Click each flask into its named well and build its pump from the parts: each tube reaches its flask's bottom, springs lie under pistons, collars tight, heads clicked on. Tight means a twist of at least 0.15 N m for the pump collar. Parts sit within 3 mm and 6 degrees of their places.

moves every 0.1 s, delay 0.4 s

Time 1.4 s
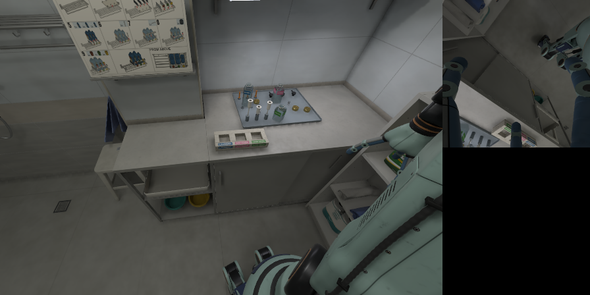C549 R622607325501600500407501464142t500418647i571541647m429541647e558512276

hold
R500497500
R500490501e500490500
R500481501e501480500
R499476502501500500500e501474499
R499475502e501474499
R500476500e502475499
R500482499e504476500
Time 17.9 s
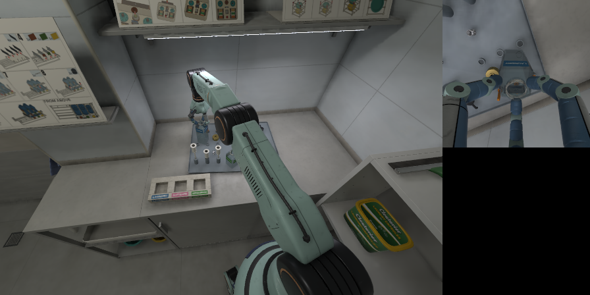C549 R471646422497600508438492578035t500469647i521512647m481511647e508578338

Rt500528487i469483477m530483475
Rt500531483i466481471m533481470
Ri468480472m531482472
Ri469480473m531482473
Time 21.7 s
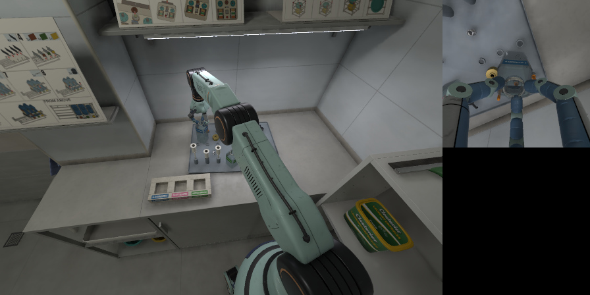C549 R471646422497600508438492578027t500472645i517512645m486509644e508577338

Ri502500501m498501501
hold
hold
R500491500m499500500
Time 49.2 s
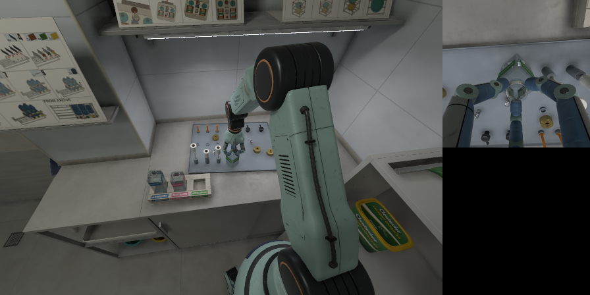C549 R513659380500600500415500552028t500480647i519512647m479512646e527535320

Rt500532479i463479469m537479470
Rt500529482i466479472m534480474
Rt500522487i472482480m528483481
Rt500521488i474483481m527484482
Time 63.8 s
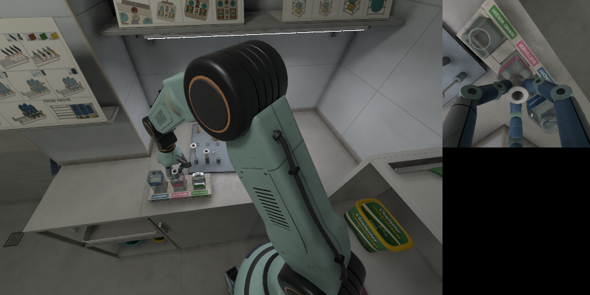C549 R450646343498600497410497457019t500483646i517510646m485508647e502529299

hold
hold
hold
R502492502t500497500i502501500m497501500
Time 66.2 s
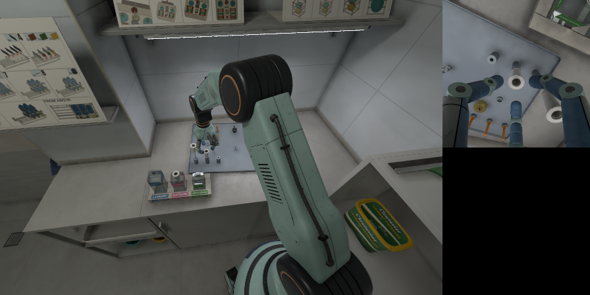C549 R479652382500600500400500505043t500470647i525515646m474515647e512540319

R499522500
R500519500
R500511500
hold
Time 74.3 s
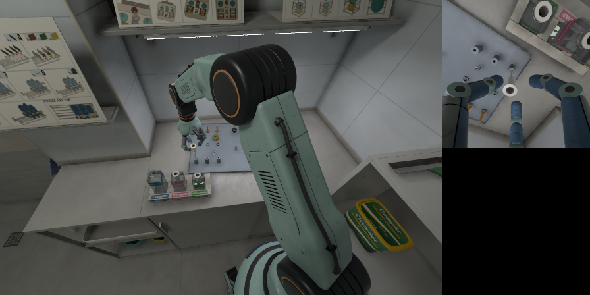C549 R465637377500600499400500495043t500470647i526515647m474515647e507537313

hold
R500502500
R501511501
R501520502
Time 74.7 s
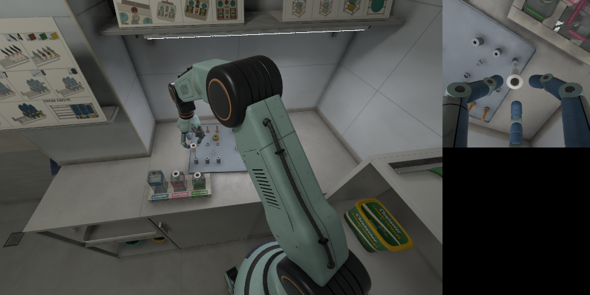C549 R464640380500600500400500496043t500470647i526515647m474515647e507539315

R501523502
R500518501
R500511500
hold
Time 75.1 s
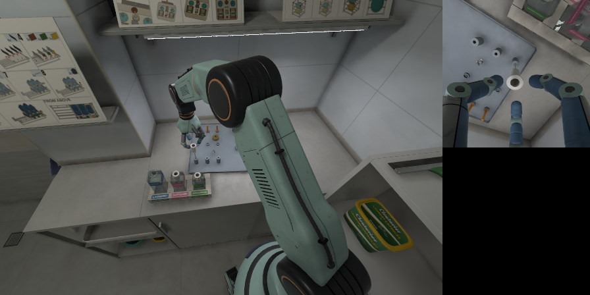C549 R464644381500600500400500496043t500470647i526515647m474515647e506541317

hold
Rt500505500i496498500m504497500
hold
Rt500505500i496498500m504497500
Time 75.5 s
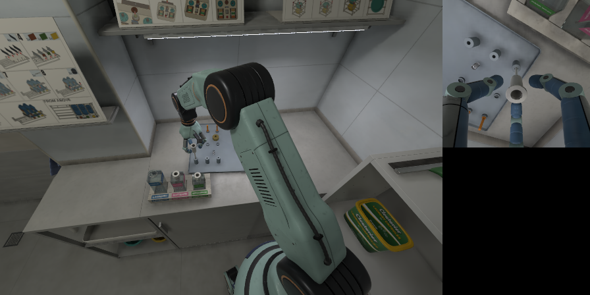C549 R464650381500600500400500496043t500470647i526515647m474515647e505543318

Rt500505500i496498500m504498500
Rt500505500i496498500m504498500
Rt500505500i496498500m504498500
Rt500505500i496497500m504498500
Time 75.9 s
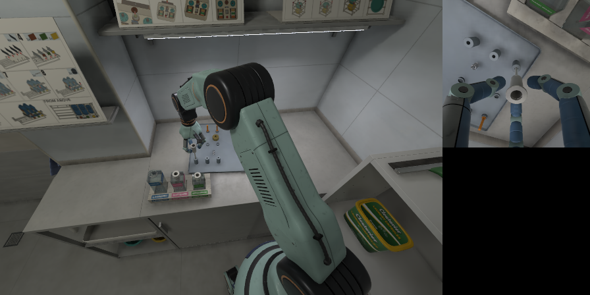C549 R464649381500600500400500496033t500476647i522513647m478512647e505543318

Rt500505500i496497500m504497500
Rt500505500i496497500m504497500
Rt500505500i495498500m505497500
Rt500502499i497499499m503499499
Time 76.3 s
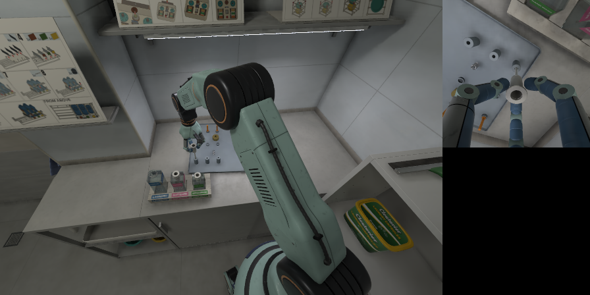C549 R464649381500600500400500496024t500481647i518510647m482510647e505543318

Rt500506496i492495495m508496495
Rt500509495i487492492m513493492
Rt500510495i486492492m514492492
hold
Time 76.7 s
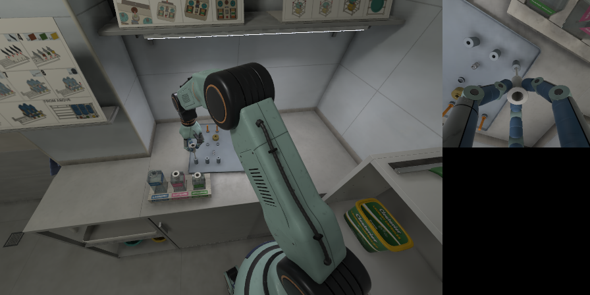C549 R464649381500600500400500496018t500485647i515509648m485509648e505543318

hold
R500489500
R500478499
R499471498
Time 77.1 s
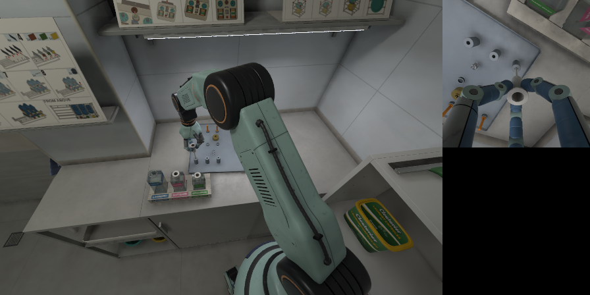C549 R464649381500600500400500496015t500486646i515508646m486508646e505543318

R497469496
R489462488500497500500
R480457479500493500500
R472454469500491500500
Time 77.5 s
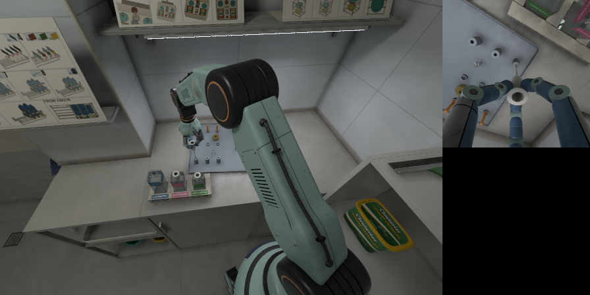C549 R464642381500600500400500496015t500486646i515508646m486508646e506540316

R468456464500490500500
R465458461499490500500
R463463459499490500500
R462467458499489500500
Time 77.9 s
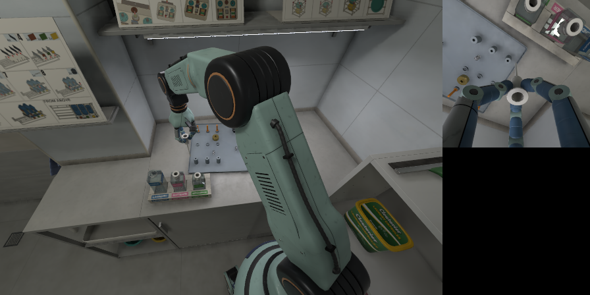C549 R455621370500600501401500485015t500486646i515508646m486508646e506532307

R462472458499490500500
R467483464500493500500
R474494471500495500500i486494493m513494493
R484505482499497500500
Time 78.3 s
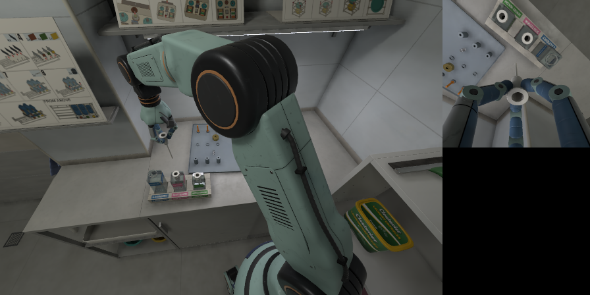C549 R438605352500600501405500470015t500486646i515508646m486508646e503527296

R492511491
R497508497
hold
R500500500
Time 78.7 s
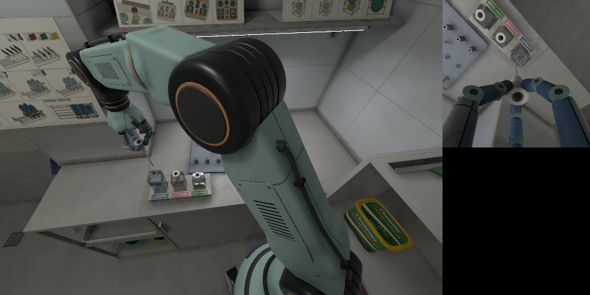C549 R429603342500600501407500464015t500486646i515508646m486508646e498527292

hold
R500502500
R501508501498500501500
R502516501497500501500
R501525501
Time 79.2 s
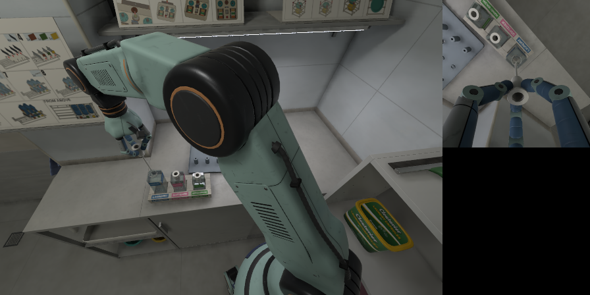C549 R428605341500600500407500464015t500486646i515508646m485508646e498528292

R500532500
R500535500
R500535500
R501535500
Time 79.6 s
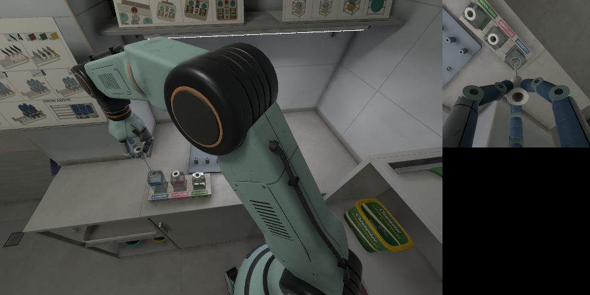C549 R428612341499600497407498464015t500486646i514508646m485508646e497529293

R500531500
R500523500
R500515500
R500510500
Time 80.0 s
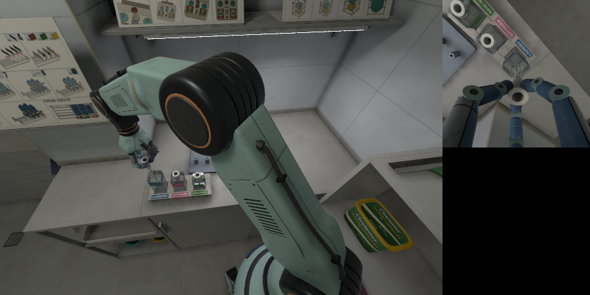C549 R428629341499600497407498464015t500486646i514508646m485508646e494532296

R500510500
R500512500
R500513500i486493492m514494493
R500508500
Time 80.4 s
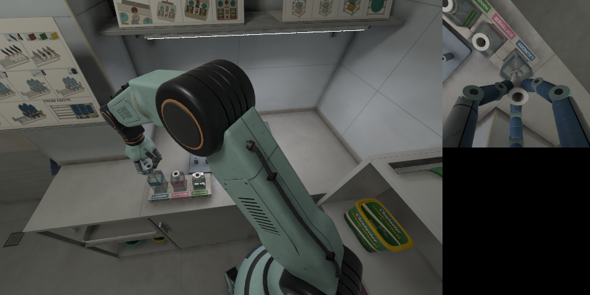C549 R428635341499600497407498464015t500486646i514508646m485508646e492535297

R500503500
hold
hold
Rt500504498i492497497m507497497
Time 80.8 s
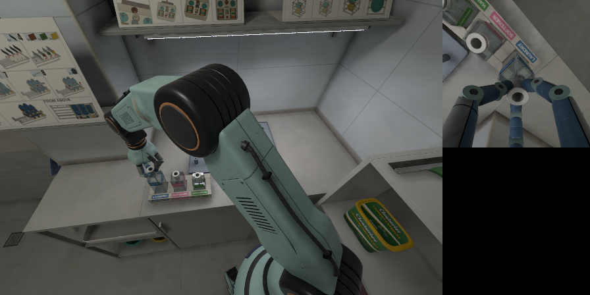C549 R428640341499600497407498464015t500486646i515508646m486508646e491536298

Rt500501500i499500500m501500500
Rt500498500i502501500m498501500
Rt500496500i504502500m497502500
Rt500489500i509505500m492505500
Rt500489500i510506500m492505500
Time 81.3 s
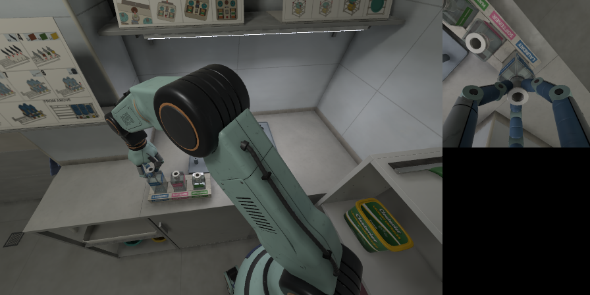C549 R428640341499600498407498464017t500485646i515508646m485509647e491536298

Rt500493500i506504500m495503500
Ri501501500
hold
hold
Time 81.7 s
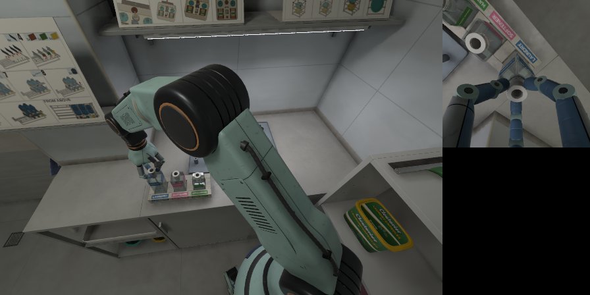C549 R428640341499600497407498464034t500476646i522512646m478513647e491536298

R502493501t500504500i496498500m504498500
R505486503
R514486510500501500500t500503499i496498499m505497498
R525491518500503500500t500501500i499499500m501499500
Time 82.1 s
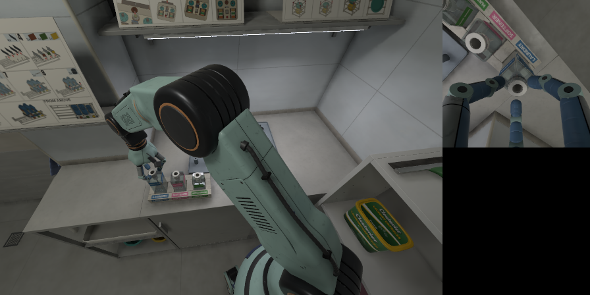C549 R428640341499600497407498464038t500473646i524513646m476514647e491536298

R537498526500507500500t500503499i496498498m504497498
R545503532500510500500t500507498i491495497m509495497
R549507535500511499500t500501500i499499500m502499500
R550510535501512499500t500497501i504502502m496503502
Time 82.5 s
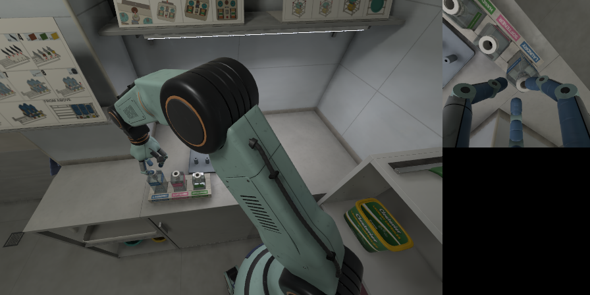C549 R436635347499600498406498467029t500477646i520511646m481511646e496533298

R550513535501513499500t500495502
R550514535501513499500
R549516535500513499500
R549517535501513499500
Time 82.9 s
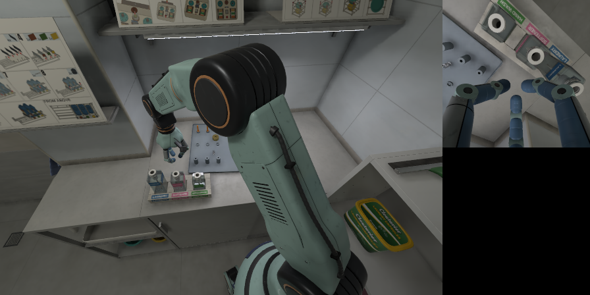C549 R458638362499600498401498484026t500479646i518510646m483510646e505531304

R549518534501513499500
R549520534501513499500
R548521534501512499500
R547523534501513499500
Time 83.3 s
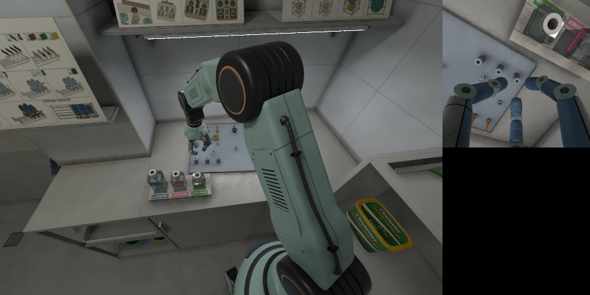C549 R480645377499600499400499504030t500477647i520511646m480512646e513534313

R546525534501513499500
R545526532501512499500
R540527528501509500500
R533527523501506500500
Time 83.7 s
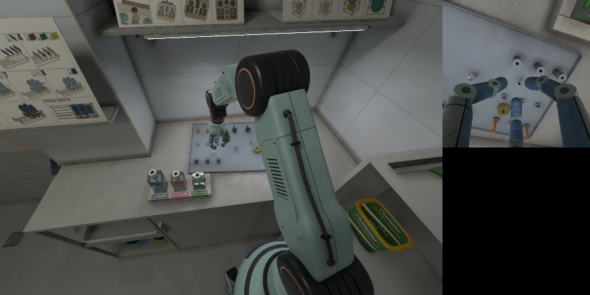C549 R499654390499600499402500521030t500477647i520511646m480512646e521541323

R521524515
R510518508501501499500
R504510503
hold
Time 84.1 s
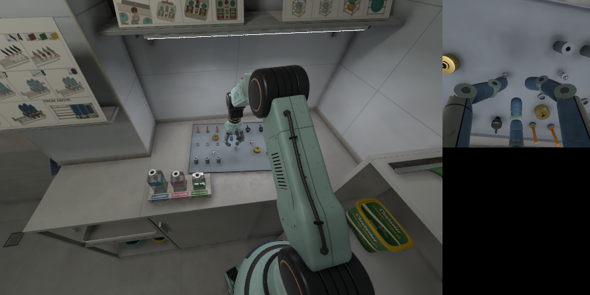C549 R518667403499600499406500535030t500477647i520511646m480512646e529552333

hold
hold
R499508500
R498517501
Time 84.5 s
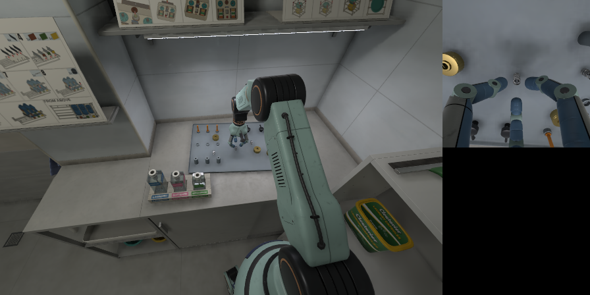C549 R520670405500600500407500536030t500477647i520511646m480512646e530556336

R499519501
R499514501
R500508500
hold
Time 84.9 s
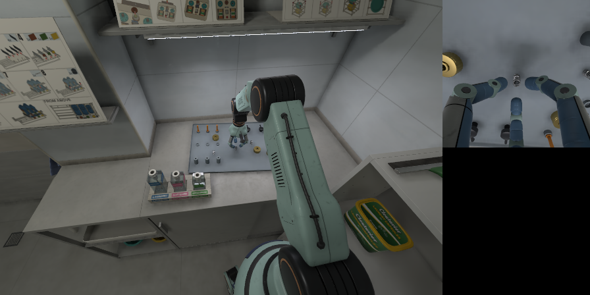C549 R519675405500600500407500535030t500477647i520511646m480512646e529558337

hold
Rt500505500i496498500m504497500
hold
Rt500505500i496498500m504497500
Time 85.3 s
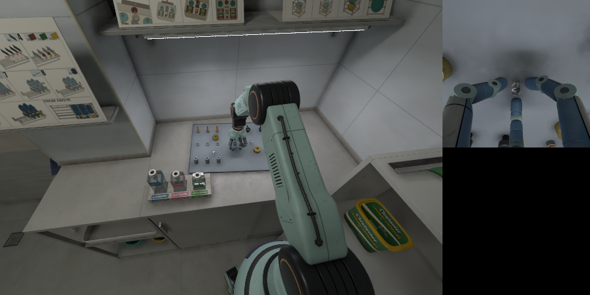C549 R519678405500600500406500535030t500477647i520511646m480512646e529561338

Rt500505500i496498500m504498500
Rt500505500i496498500m504498500
Rt500505500i496498500m505498500
Rt500505500i496498500m505497500
Rt500505500i496497500m505497500
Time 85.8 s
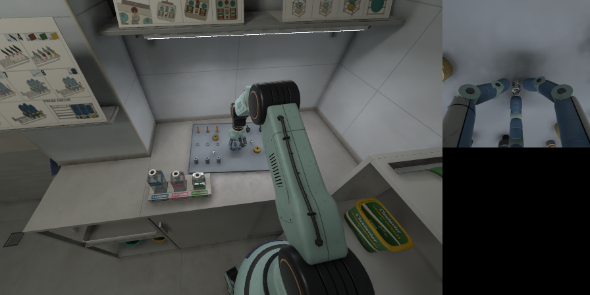C549 R519678405500600500407500535020t500482647i516509646m484509647e529560338

Rt500502499i498499499m502498499
Rt500505497i493496496m507496496
Rt500509495i489493493m511494493
Rt500510495i488493493m513493492
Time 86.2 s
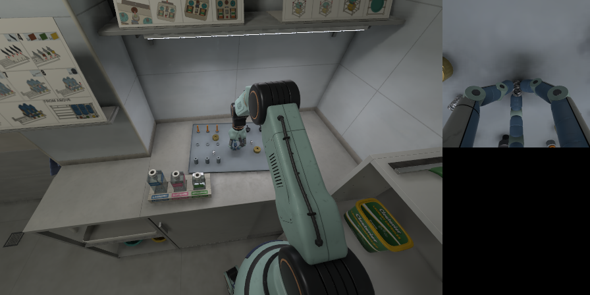C549 R519678405500600500407500535010t500488647i513507647m489507648e529560338

hold
Rt500509495m511493493
hold
hold
